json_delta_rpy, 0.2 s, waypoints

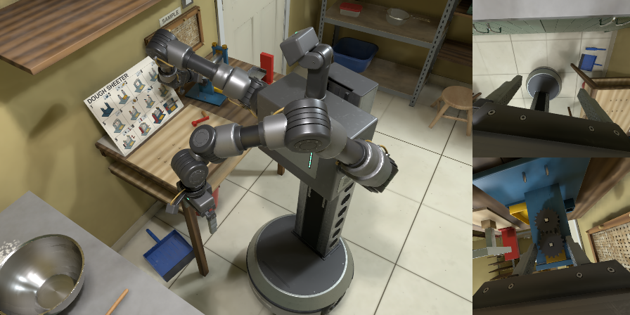R -44 -774 150, -80 -32 -50, 37 -93 1, 56. L 528 7 328, 0 0 -100, 0 -100 0, 110. Base. Camera 810 558 1213, -42 -54 -73, -75 65 -5

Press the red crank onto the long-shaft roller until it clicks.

{"right": {"position": {"x": 26.4, "y": 12.5, "z": 8.7}, "rotation": {"roll": 0.1, "pitch": -0.5, "yaw": -1.0}}, "left": {"position": {"x": -0.1, "y": -0.1, "z": 0.0}}}
